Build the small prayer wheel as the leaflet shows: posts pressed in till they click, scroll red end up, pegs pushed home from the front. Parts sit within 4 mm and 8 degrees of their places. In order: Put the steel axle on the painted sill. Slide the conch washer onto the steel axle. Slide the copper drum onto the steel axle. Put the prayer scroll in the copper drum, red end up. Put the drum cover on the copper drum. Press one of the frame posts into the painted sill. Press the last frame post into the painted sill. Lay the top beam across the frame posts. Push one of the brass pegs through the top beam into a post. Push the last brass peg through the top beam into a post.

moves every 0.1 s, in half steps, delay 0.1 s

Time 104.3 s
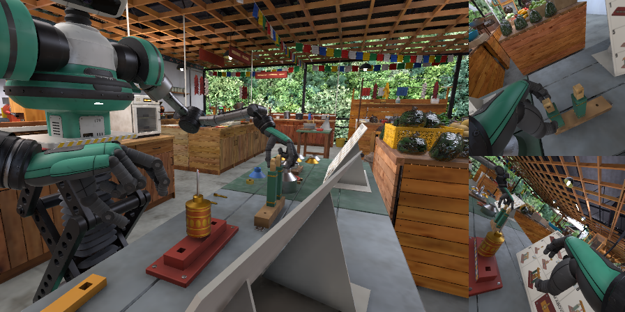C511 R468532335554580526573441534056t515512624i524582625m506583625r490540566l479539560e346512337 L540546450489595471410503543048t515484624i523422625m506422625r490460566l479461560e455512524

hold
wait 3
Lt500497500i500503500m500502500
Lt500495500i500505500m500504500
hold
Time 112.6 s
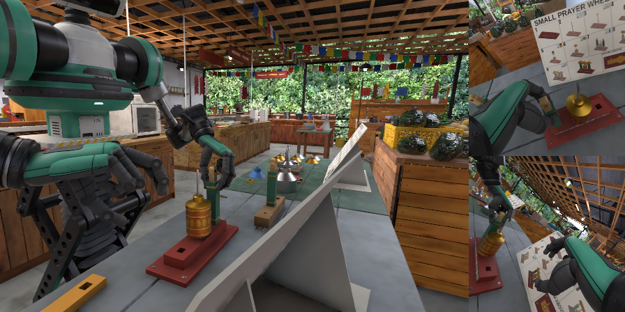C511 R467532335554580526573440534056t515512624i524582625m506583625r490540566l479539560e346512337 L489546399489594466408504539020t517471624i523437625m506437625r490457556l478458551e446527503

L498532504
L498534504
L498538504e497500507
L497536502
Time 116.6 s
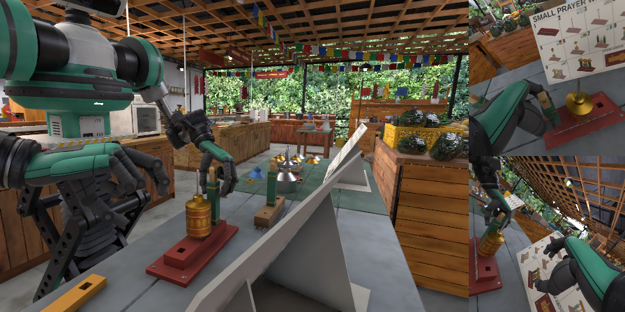C511 R468532335554580526573441534056t515512624i524582625m506583625r490540566l479539560e346512337 L489550399490594466408504539036t515479624i524428626m506428625r490460563l479461558e446527504

Lr500500502
Lt500501500i500499500m500499500r500500502
L501486509503500501500t500506500i500494500m500494500
L505470518
L513448527504500500500
L522434535505500497500
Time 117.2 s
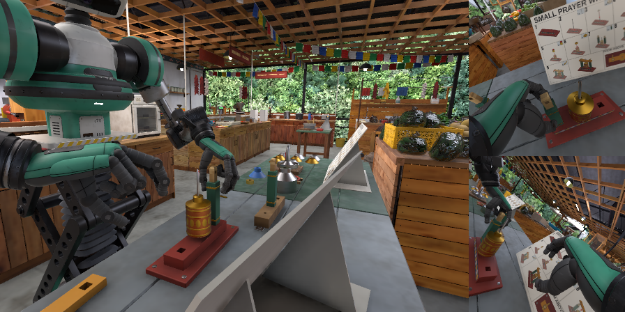C511 R468532335554580526573441534056t515512624i524582625m506583625r490540566l479539560e346512337 L490547401489594467408503539045t515483624i524423626m506423625r490460566l478461559e446526505

L546438547508500495500
L570456558513500494500
L587470566516502495500
L591476568516502495500
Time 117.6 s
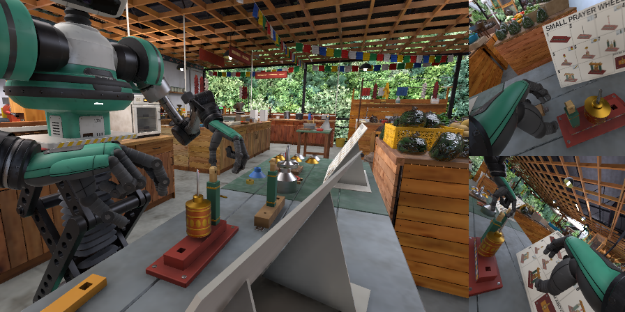C511 R468532335554580526573441534056t515512624i524582625m506583625r490540566l479539560e346512337 L498536410492596472408504539048t515485624i524422626m506422625r490460566l478461559e452522508

L592478570516502492500
L589478569516502492500
L588478567516502492500
L586482564516500492500
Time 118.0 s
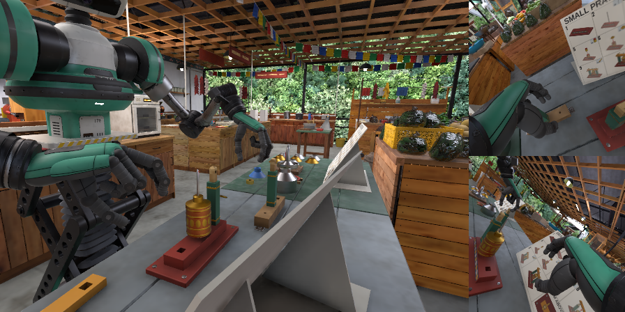C511 R468532335554580526573441534056t515512624i524582625m506583625r490540566l479539560e346512337 L516532424496599484409504541048t515485624i524422626m506422625r490460566l478461559e459515514

L573494555515500493500
L556508543511500495500
L532512527
hold
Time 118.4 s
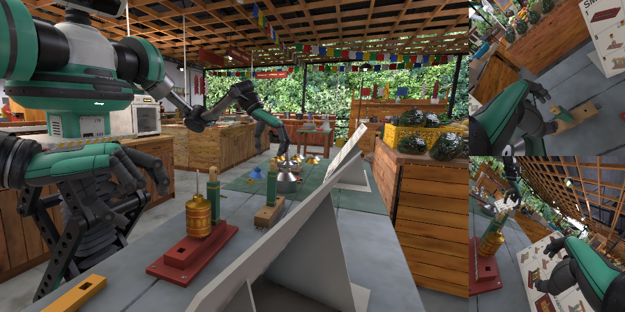C511 R468532335554580526573441534056t515512624i524582625m506583625r490540566l479539560e346512337 L531531436500600494409503542048t515485624i524422626m506422625r490460566l478461559e463510517

hold
hold
hold
L502488499499502498500
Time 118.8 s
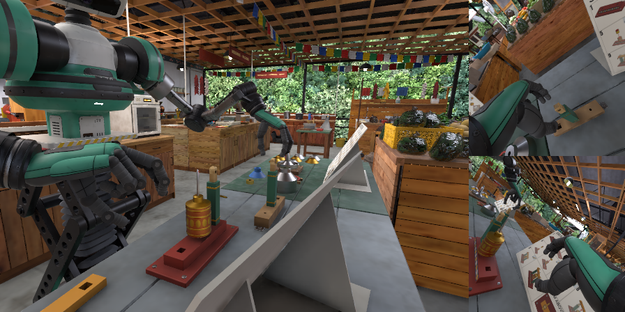C511 R468532335554580526573441534056t515512624i524582625m506583625r490540566l479539560e346512337 L532532437501600494409503542048t515485624i524422626m506422625r490460566l478461559e463509517

L503480498498502497500
L503480498
L499492498499500498500
hold
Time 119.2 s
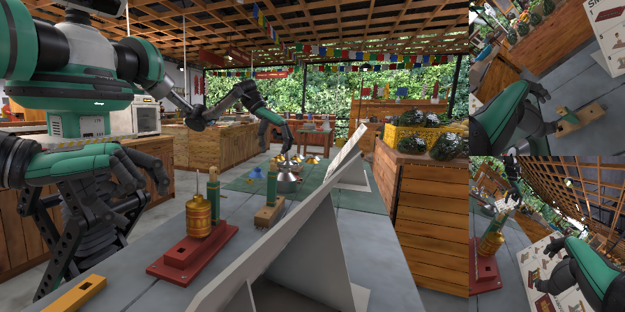C511 R468532335554580526573441534056t515512624i524582625m506583625r490540566l479539560e346512337 L533529437502600493410505543048t515485624i524422626m506422625r490460566l478461559e463509517

hold
L501500502
hold
hold
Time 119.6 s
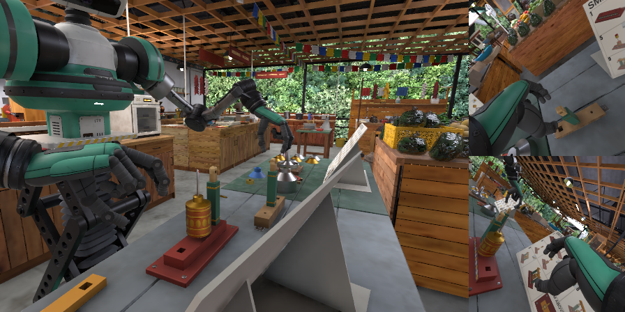C511 R468532335554580526573441534056t515512624i524582625m506583625r490540566l479539560e346512337 L533529437503600493410505543048t515485624i524422626m506422625r490460566l478461559e463509517

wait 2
L501522497
L500544493500502500500
L497558488
L497554488
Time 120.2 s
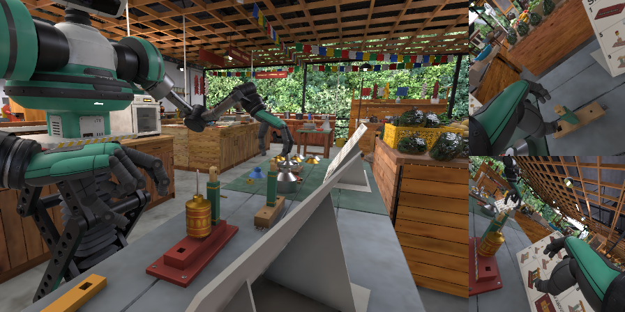C511 R468532335554580526573441534056t515512624i524582625m506583625r490540566l479539560e346512337 L533533436502600493410505543048t515485624i524422626m506422625r490460566l478461559e462510517

L495552489
L496548490e491508501
L496540493e493506500
L497528495
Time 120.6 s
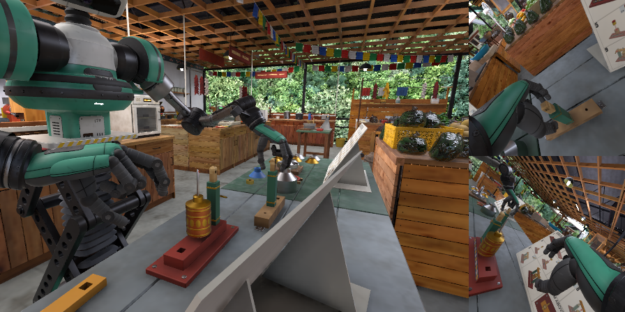C511 R468532335554580526573441534056t515512624i524582625m506583625r490540566l479539560e346512337 L532544434502600493410505544048t515485624i524422626m506422625r490460566l478461559e460513516

L498516497
hold
hold
hold
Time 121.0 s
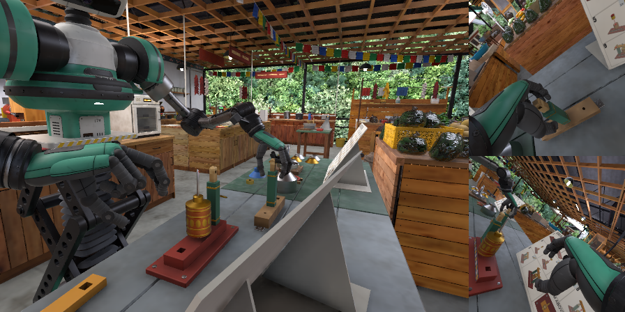C511 R468532335554580526573441534056t515512624i524582625m506583625r490540566l479539560e346512337 L532547433502600493410505543048t515485624i524422626m506422625r490460566l478461559e459513516

hold
hold
L500498500
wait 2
Lt500494500i500506500m500505500
hold
Lt500494500i500506500m500505500
Lt500495500i500506500m500505500
Lt500496500i500506500m500505500
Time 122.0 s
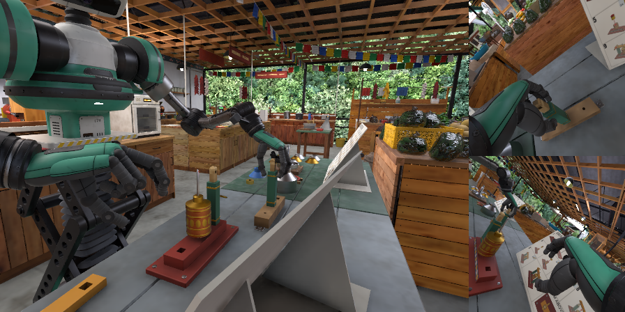C511 R468532335554580526573441534056t515512624i524582625m506583625r490540566l479539560e346512337 L532547433502600493410505543037t515479624i524428626m506427625r490460566l478461559e459513516

Lt500496500i500506500m500505500
Lt500496500i500506500m500505500
Lt500495500i500506500m500505500
Lt500500499i500502500m500505500
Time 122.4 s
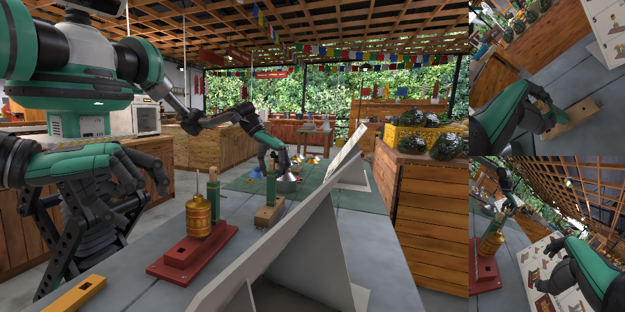C511 R468532335554580526573441534056t515512624i524582625m506583625r490540566l479539560e346512337 L532547433502600493410505543026t515474625i524435626m506433625r490460566l478461559e459513516

Li500501499m500505500
Lt501491498i499506498m500503499
Lt502478495i498511497m500506497r500500498l500500498
Lt503468489i498516495m499511494r500500497l501500497
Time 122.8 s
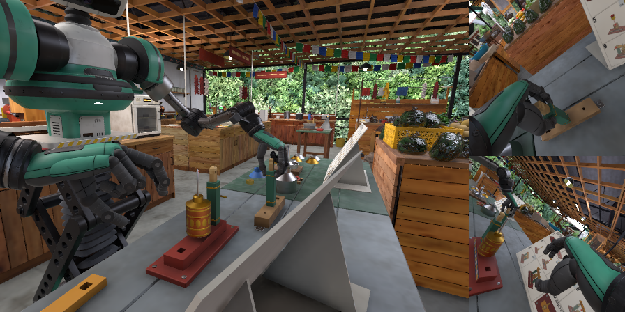C511 R468532335554580526573441534056t515512624i524582625m506583625r490540566l479539560e346512337 L532547433503600493410505543023t515475624i524437625m506437626r490460566l478461559e459513516

Lt503468488i497517494m499513493
Li497519493m499514493r500500497l501499497
Lr500500497
Ll500500498
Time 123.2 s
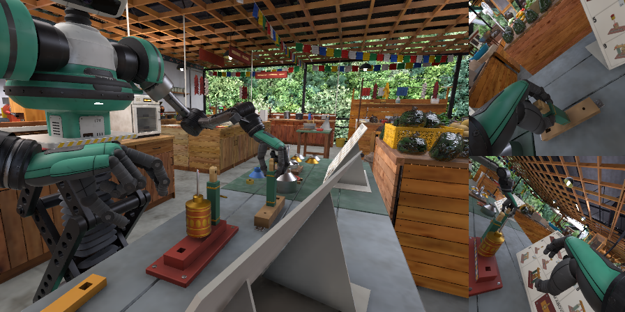C511 R468532335554580526573441534056t515512624i524582625m506583625r490540566l479539560e346512337 L532547433502600493410505543020t515472624i524437626m506437625r490460562l479460556e459513516

Lt504469488m500514494r500500497l500500498
hold
L500496500r500499497l500499498
R498500497 L500478500
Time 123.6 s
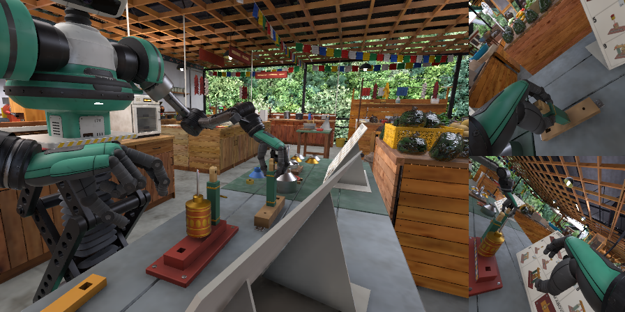C511 R468532335554580526573441534056t515512624i524582625m506583625r490540566l479539560e346512337 L532547433502600493410505543020t515472624i524438626m506437625r491460559l479460553e459513516

R498500494 L499458498
R496500490 L497446492r499499499l500499499
R496498490 L494444480
R496498490 L484452449
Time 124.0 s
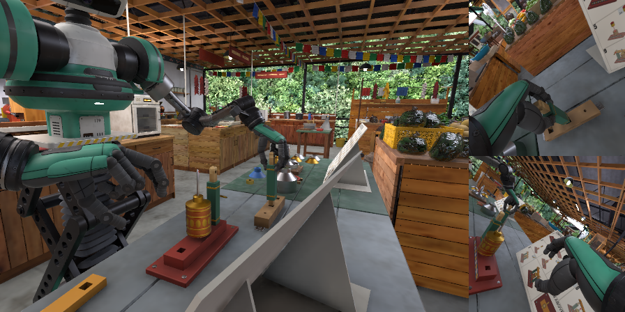C511 R467532334554580526573441534056t515512624i524582625m506583625r490540566l479539560e346512337 L532541433503600493410505543020t515472624i524438626m507437625r490459557l479459552e461512515

R496500490 L474460417r500499499l500500499
R495500489 L465466397498500501500
R494500487 L462470391
R496500486 L456474393499500498500
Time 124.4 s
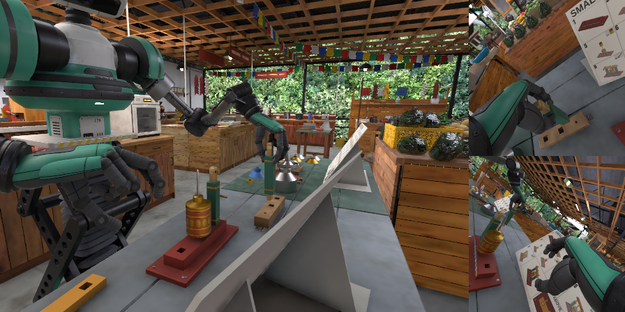C511 R467532332554580526573441534056t515512624i524582625m506583625r490540566l479539560e346512337 L527532419502600492410505543020t515472624i524438626m507437625r490458556l478458551e466513504

R494500487 L451478396
R495500489501498497500 L441482400
R495500489 L434488404
R495500489 L427492407e494500428
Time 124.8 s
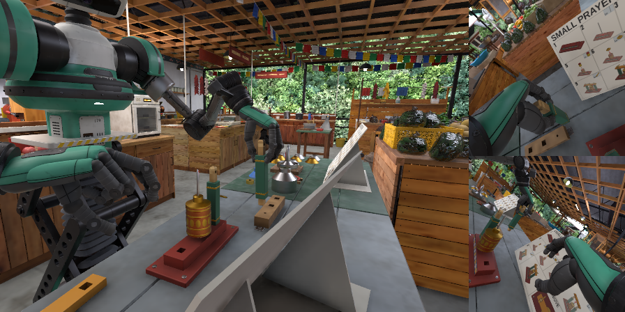C511 R466532329554580526572440534056t515512624i524582625m506583625r490540566l479539560e346512337 L518528398503600492410506543020t515472624i524438626m507437625r490458556l478458551e468514487

R495498489 L424496411499500498500e494496431
R496500490 L421498413e501486438
R496498490 L420500416e497484436
R497500492 L418502419e486490433
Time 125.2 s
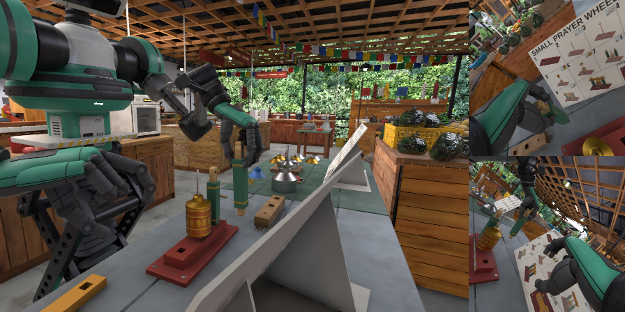C511 R465532327554580526572440534056t515512624i524582625m506583625r490540566l479539560e347512337 L503527379504600492410507543020t515472624i524438626m507437625r490458556l478458551e467513472

R497500492 L412508428497498499500e472502437
R496500493 L407524457
R496498493 L404536487
R498498497 L418538509
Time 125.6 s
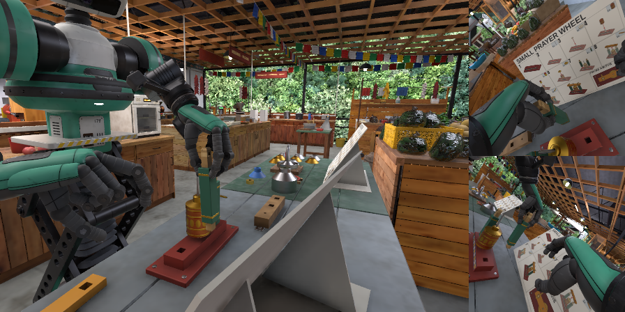C511 R465532325554580526572440534056t515512624i524582625m506583625r490540566l479539560e347512337 L486529365504599491410508542020t515472624i524438626m507437625r490458556l478458551e463513461

R499498498 L439530515t505469488r500499500
R499500498 L469518510
L489508505
hold
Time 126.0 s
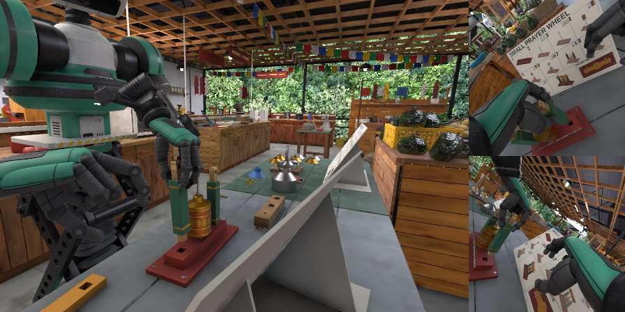C511 R464532325554580526572440534056t515512624i524582625m506583625r490540566l479539560e347512337 L473535367505599490410508542020t515472624i524438626m507437625r490457556l478458551e458518463

L500500500
hold
L501502497503498501500
L503510493506496501500
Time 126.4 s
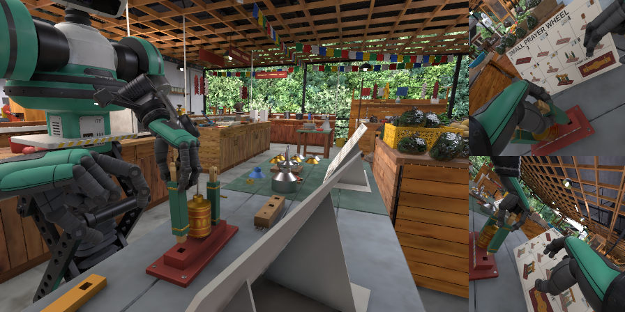C511 R464532324554580526572440534056t515512624i524582625m506583625r490540566l479539560e347512337 L473536367504599491410508542020t515472624i524438626m507437625r490457556l478458551e458518463

L502518492508496502500
L500520493506496501500
L500514496503498501500
L499506498
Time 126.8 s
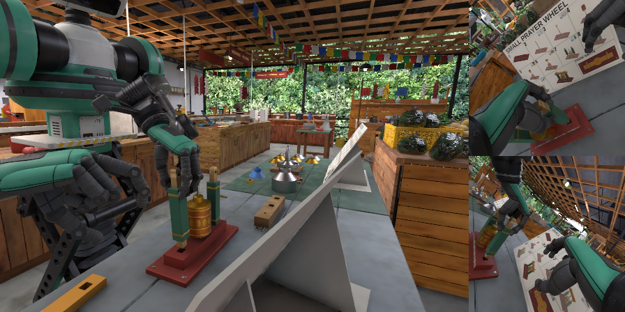C511 R464532324554580526572440534056t515512624i524582625m506583625r490540566l479539560e347512337 L473539366504600495408505540020t515472624i524438626m507437625r490457556l478458551e457518460

hold
hold
L498500501
L497502502
L497504502
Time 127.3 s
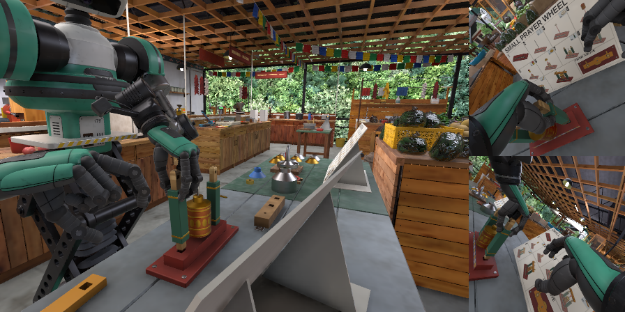C511 R464532324554580526572440534056t515512624i524582625m506583625r490540566l479539560e347512337 L473540365503600495408505540020t515472624i524438626m507437625r490457556l478458551e456518460

L498506501
L500510500
L500510500
L500510500t506469488
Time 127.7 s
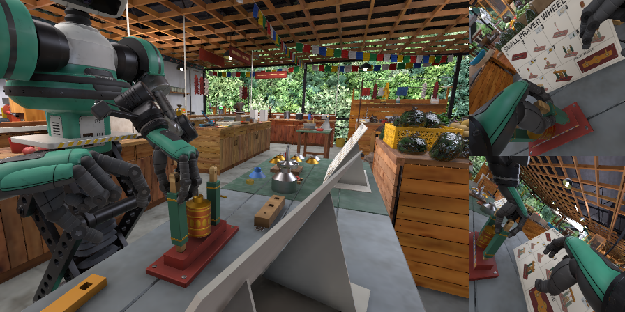C511 R464532324554580526572440534056t515512624i524582625m506583625r490540566l479539560e347512337 L473541366503600495408505540020t515472624i524438626m507437625r490457556l478458551e456518460

L500510500
L500508500
L500504500
hold
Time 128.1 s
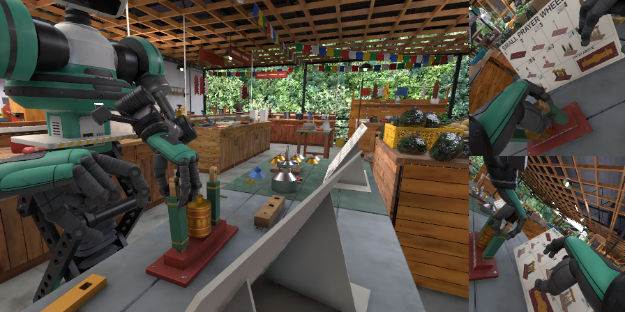C511 R464532324554580526572440534056t515512624i524582625m506583625r490540566l479539560e347512337 L473543365503600495408505540020t516472624i524438626m507437625r490457556l478458551e456519461

hold
L501502502
L501508502
L501512502503500501500
L498512501e503498501
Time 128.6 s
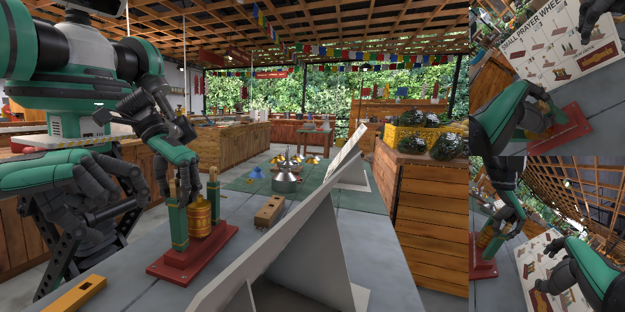C511 R464532324554580526572440534056t515512624i524582625m506583625r490540566l479539560e347512337 L473544366503600495408505540020t516472624i524438626m507437625r490457556l478458551e456519461

L498512501e504498502
L500514500
L500516500
L498520501
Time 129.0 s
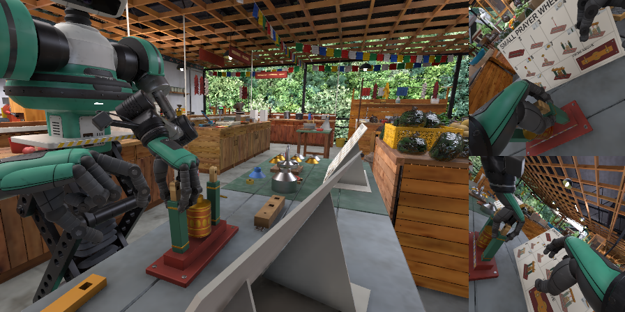C511 R464532324554580526572440534056t515512624i524582625m506583625r490540566l479539560e347512337 L473546366504600496408505540020t516472624i524438626m507437625r490457556l478458551e456519461

L499524503
L499528503
L499532503t503469488i497517494
L499536503
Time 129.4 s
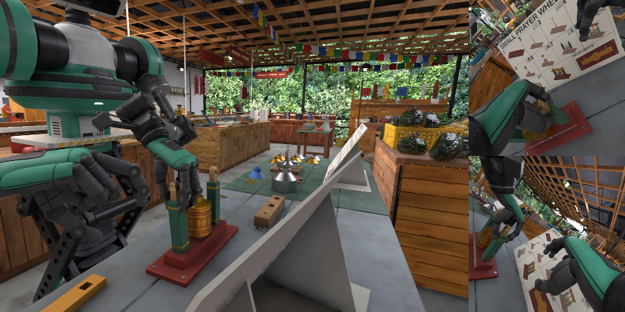C511 R464532325554580526572440535056t515512624i524582625m506583625r490540566l479539560e347512337 L473546366504600495409505540020t516472624i524438626m507437625r490457556l478458551e456519461

L501528502
L499524503
L499520503
hold
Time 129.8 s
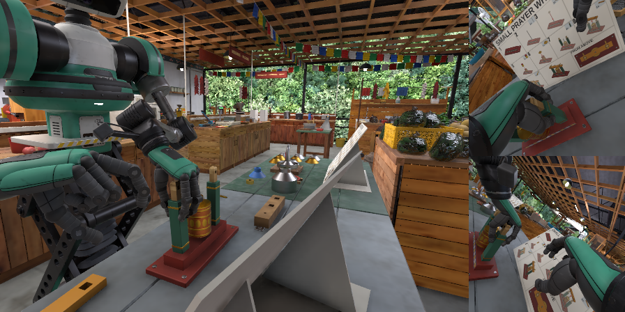C511 R464532324554580526572440534056t515512624i524582625m506583625r490540566l479539560e347512337 L473551366503600496408505540020t515472624i524438626m507437625r490457556l478458551e455520462

L498508501
R502500499
hold
hold
hold
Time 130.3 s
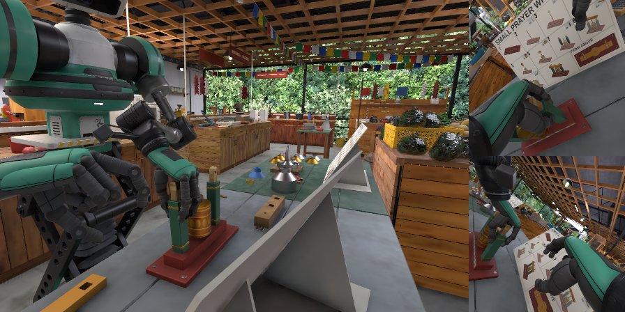C511 R464532324554580526572440534056t515512624i524582625m506583625r490540566l479539560e347512337 L473551366503600496408505540018t514471624i524438626m507437625r490457556l478458551e455520462

hold
L501502502
L501498502500498500500
L500496500
L498494501498500501500
